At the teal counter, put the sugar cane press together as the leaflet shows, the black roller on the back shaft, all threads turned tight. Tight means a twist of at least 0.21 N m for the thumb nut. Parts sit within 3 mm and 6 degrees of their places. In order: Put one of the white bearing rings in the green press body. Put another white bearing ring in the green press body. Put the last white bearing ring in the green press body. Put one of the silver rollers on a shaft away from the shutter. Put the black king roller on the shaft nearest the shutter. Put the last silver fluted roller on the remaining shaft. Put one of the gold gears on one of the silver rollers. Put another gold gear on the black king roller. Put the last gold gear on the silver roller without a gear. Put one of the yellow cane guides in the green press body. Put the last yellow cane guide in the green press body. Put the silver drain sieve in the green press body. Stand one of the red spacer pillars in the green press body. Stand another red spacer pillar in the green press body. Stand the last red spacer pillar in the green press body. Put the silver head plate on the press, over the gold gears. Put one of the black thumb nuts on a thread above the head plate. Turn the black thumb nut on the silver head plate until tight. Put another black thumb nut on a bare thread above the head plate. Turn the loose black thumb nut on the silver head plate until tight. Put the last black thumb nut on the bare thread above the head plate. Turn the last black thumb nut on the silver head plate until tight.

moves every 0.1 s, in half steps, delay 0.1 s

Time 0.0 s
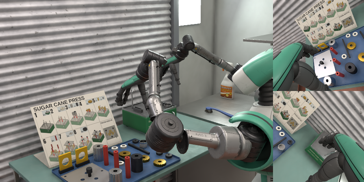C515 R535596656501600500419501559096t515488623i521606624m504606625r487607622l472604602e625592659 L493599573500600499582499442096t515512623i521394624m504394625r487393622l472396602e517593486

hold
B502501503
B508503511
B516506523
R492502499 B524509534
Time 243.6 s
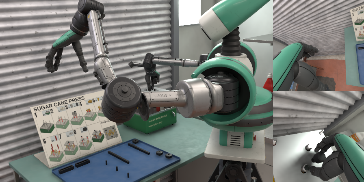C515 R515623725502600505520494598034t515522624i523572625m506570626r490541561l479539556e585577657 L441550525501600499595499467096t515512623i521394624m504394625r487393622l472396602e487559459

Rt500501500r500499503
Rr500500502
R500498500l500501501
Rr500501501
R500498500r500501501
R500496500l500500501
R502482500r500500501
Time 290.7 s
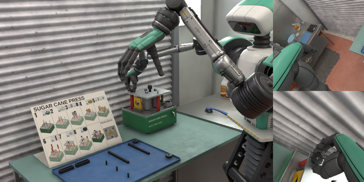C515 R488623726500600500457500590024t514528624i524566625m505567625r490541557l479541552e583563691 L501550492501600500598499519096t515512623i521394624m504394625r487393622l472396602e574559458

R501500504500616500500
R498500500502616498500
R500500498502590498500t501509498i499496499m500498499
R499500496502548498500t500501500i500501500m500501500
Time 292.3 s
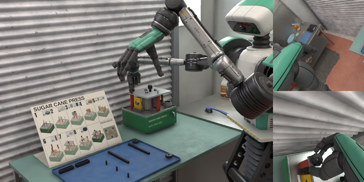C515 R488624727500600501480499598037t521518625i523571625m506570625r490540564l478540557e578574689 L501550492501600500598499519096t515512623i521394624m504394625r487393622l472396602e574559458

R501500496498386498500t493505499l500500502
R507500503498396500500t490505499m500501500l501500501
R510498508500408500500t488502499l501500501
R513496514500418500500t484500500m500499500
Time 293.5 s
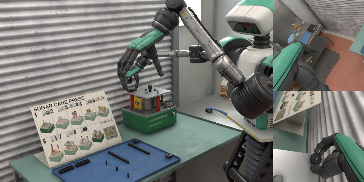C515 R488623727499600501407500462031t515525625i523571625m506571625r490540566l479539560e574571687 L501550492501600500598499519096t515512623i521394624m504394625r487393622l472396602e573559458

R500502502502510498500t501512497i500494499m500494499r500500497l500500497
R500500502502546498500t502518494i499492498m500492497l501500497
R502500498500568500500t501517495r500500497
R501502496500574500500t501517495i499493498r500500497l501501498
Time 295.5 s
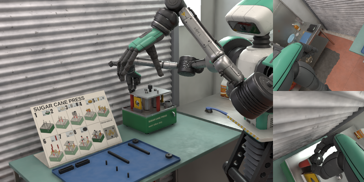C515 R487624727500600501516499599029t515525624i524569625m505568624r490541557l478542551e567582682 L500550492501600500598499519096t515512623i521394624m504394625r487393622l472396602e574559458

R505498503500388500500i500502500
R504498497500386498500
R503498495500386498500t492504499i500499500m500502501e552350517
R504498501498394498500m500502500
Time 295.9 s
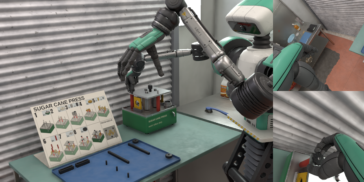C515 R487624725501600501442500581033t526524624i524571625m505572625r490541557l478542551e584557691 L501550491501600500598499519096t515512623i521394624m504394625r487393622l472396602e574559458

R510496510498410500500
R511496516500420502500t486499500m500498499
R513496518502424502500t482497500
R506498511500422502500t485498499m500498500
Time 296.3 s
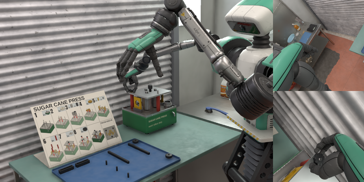C515 R488624726501600500409501542030t516526624i524570625m505571624r490541557l478542551e587552691 L500551491501600500598499519096t515512623i521394624m504394625r487393622l472396602e574559458

R499500504500422502500t495498500i500501500m501502501r500500502l500499502
R496498501500422500500t503503501r500499509l501497509
R496496499500422500500t507503501
R498496500500424502500t506504501
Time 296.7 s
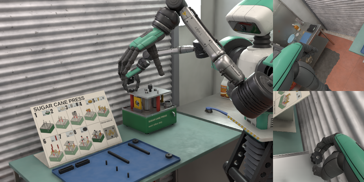C515 R488623727501600501401501483031t512526624i524571625m506573625r490540564l479539558e582565691 L501550492501600500598499519096t515512623i521394624m504394625r487393622l472396602e574559458

R502500498500444502500t503500500
Rt501505499i500498500m500498500l500501500
R500500502502514498500t501511497i499495499m500495499r500500497l500501498
R500500502500548498500t502518495i499492498m500492497l501500497
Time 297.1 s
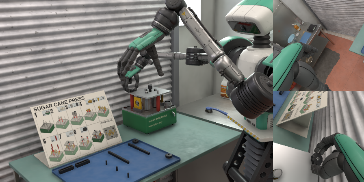C515 R488624727500600501407500463029t515527624i524570625m506571625r490540565l479539559e575571688 L501550492501600500598499519096t515512623i521394624m504394625r487393622l472396602e574559458

R500500498500568498500m500493498r500500497l501500497
R501500496498574500500i499493499r500500497l501501497
R499502496500576500500i499492499r500500497l501500497e542438507
R499502496500576500500t504515496l500500498
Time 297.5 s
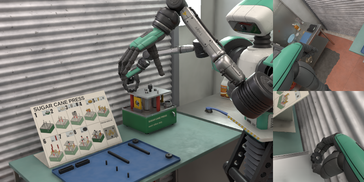C515 R489624727501600501401501512025t513530623i524569625m506569624r490540561l479540555e586557692 L501550492501600500598499519096t515512623i521394624m504394625r487393622l472396602e574559458

R497502496500576500500t504514496i499492498r500500497l500500498
R498502498500576500500
R498502498500576500500m500495499r500501497l500501498
R498502498502586500500
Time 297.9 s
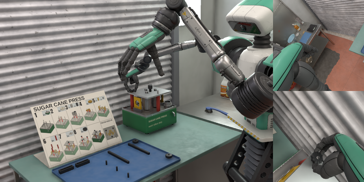C515 R488624727500600500420500560025t513530624i524569625m506569624r490540558l479540553e587552691 L501550492501600500598499519096t515512623i521394624m504394625r487393622l472396602e573559458

R496502501502600500500
R496500503502610500500t506514496r500501499l500501499
R499500506500614500500
R499502504500616500500
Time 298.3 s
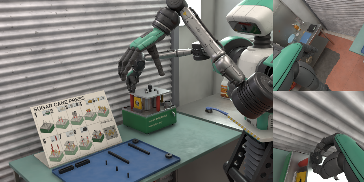C515 R488624726499600500479500598025t514528624i523568625m506568624r490541557l478541552e579572689 L501550492501600500598499519096t515512623i521394624m504394625r487393622l472396602e574559458

R496502503502616498500t504515496i499494499r500501499
R496500499501584496500t501508499i500498500m500499500
R498500498501540496500t500501500i500501500m500501500r500499500
Rt501499500i500501500m500501500r500499501
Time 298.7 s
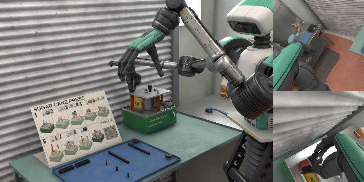C515 R488624726500600500535500594026t513527624i524569625m506568625r490542556l478541551e561582677 L501550491501600500598499519096t515512623i521394624m504394625r487393622l472396602e573559458

Rt502498500i500502500m500502500
R502500500i500502500m500502500
hold
Ri500499500m500499500
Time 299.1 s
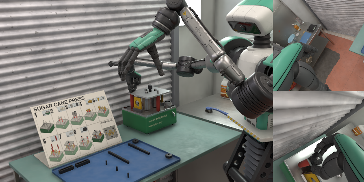C515 R488624727500600501535499594030t514525624i523571625m506570624r490541557l478541551e560582677 L501550492501600500598499519096t515512623i521394624m504394625r487393622l472396602e574559458

R500500500500488500500m500499500
R503500504500450500500
R507500505500412500500e604462569
R507498505500390500500
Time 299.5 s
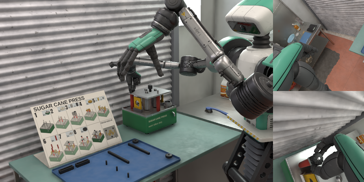C515 R488624727500600501505499600031t517523625i523569625m506569624r490541557l478541551e571580684 L500550492501600500598499519096t515512623i521394624m504394625r487393622l472396602e573559458

R506498501500386498500t497502499
R503500495498384498500t492505499e566338527
R504500497498390498500t490506499
R509498506498406500500t488504499
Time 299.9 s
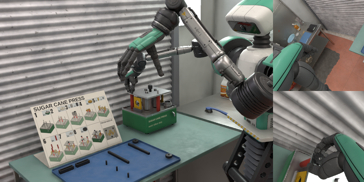C515 R487624725501600500433500574030t527526624i523569625m506572625r490541557l478541551e585555691 L501550491501600500598499519096t515512623i521394624m504394625r487393622l472396602e574559458

R510498512500418500500t484501499
R513496516500422500500t482499500m500497499
R509498515498422502500t483497500
R503500508498422502500
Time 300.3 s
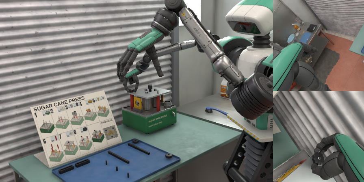C515 R489624727501600501404501528029t511527623i524571625m506571625r490541557l478541551e587554692 L501550492501600500598499519096t515512623i521394624m504394625r487393622l472396602e573559458

R498500502500424502500t501501501i500499500m500501500r500499509l501498508
R496498499500422502500t506503501i500499500
R498496500500422502500t507504501i500499500m500502501
R500498500500432500500t504504501
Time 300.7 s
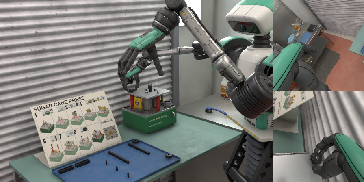C515 R488623727500600501403500475029t513527624i524570625m506571625r491540566l479539559e580567690 L501550492501600500598499519096t515512623i521394624m504394625r487393622l472396602e574559458

R502502498498460500500t503505499i500497500m500498500
R499502496500498498500t501511497i499493499m500495499r500500497l500500498
R500500500500536498500t502518494i499491498m500492497
R500500498500562500500l500500497
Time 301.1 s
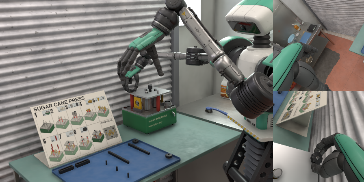C515 R488624727500600501405501469025t514529624i524569625m506569625r491540564l479539558e577570689 L501550492501600500598499519096t515512623i521394624m504394625r487393622l472396602e574559458

R500502498500574500500t502518495i499491498m500494499r500500497l501500497
R500502498500576500500e546430510
R500502498498576500500t503517495m499494498r500500497l501501498
R500502498498576500500t504517495m499493498r499500497l500500498
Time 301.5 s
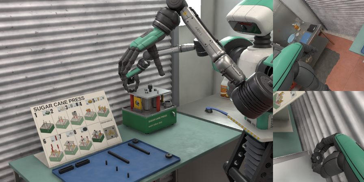C515 R488624727500600501402500519024t513530624i524568625m506569625r491540561l480540555e587556692 L501550492501600500598499519096t515512623i521394624m504394625r487393622l472396602e574559458

R500502500500576500500
R498504500500576500500r500501497l500500498
R498504500500582500500
R498504500500594500500
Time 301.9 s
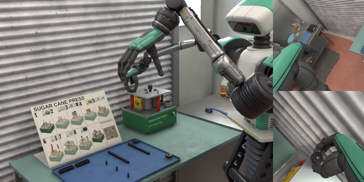C515 R488624726500600500425500566024t513530624i524568625m506569625r490541558l479540552e586552691 L501550492501600500598499519096t515512623i521394624m504394625r487393622l472396602e573559458

R498502502502608500500t505516495r499501499l500501499
R499502506502614500500e444654480
R501502508500618500500
R498502502500616498500t503518495i498492498m500496499r500501499l500501499
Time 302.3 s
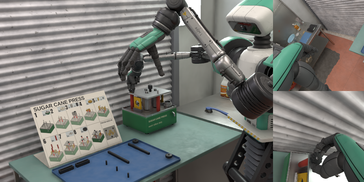C515 R488624727499600500491499600024t515527624i524567625m506566624r490541557l479541552e576576687 L501550491501600500598499519096t515512623i521394624m504394625r487393622l472396602e573559458

R500502500500600498500t502512497i499496499m500499499
R502500498501558496500t501503500i500501500m500501500r500500501l500499500
R502502502500506498500t501499500i501501500r500499501l500499501
R505502505500448498500t502498500i500502500m500501500
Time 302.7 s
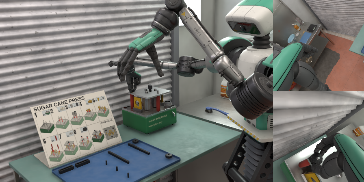C515 R488624727499600501532499595026t514527625i524568625m505568625r490541557l478541551e562582678 L500550492501600500598499519096t515512623i521394624m504394625r487393622l472396602e573559458

R507502505500408498500t502498500i500502500m500502500
R507500503500392498500t501499500i500503500m500503500e608412568
R504500499500390498500t497500499m500503500
R503502495498388498500t493502499m500503501e559338526
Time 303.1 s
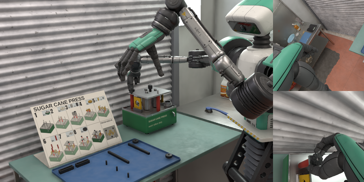C515 R487624727500600501465499594035t524521625i524571625m505570624r490541557l478541552e581567690 L501550492501600500598499519096t515512623i521394624m504394625r487393622l472396602e574558458

R506502497498392498500m500501500
R510498508498406500500t488501499m500499500
R513496514500418500500t487498500m500497499
R513498516500422500500t483496501
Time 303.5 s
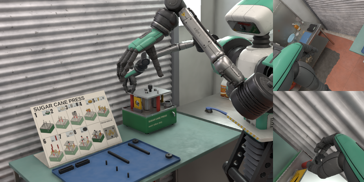C515 R486624724500600500415500552028t529528623i524571625m505571625r490541557l478541552e586551691 L500551491501600500598499519096t515512623i521394624m504394625r487393622l472396602e574559458

R513500518502422500500t480494501m500499500
R503500508500422500500t487497500
R498500502500424500500t497502500i499496500m501502501r500499509l501499508
R496500499498424500500t504505501i499499500
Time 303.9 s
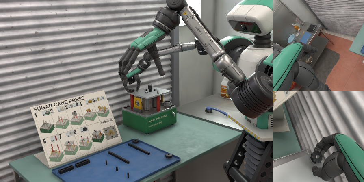C515 R489624728501600501400501502034t507523624i524572626m505571625r490540559l478540553e586559692 L501550492501600500598499519096t515512623i521394624m504394625r487393622l472396602e574559458

R494498499498426502500t507506501l501499506
R498498498500432502500t505505500
R502502498500458500500t503502500i500499500m500499500
R502502498500490498500t502507498i500496499m500497499r500500499
